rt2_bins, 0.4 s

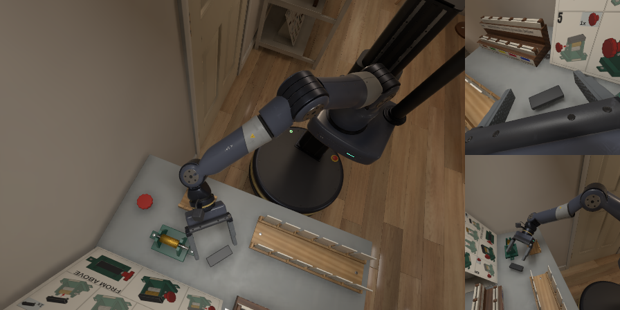R 731 -132 105, 50 70 -51, 82 -58 2, 102. Camera 782 -117 859, -38 -17 -91, -57 82 9

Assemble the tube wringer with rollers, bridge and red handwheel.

0 126 132 102 127 129 155 19
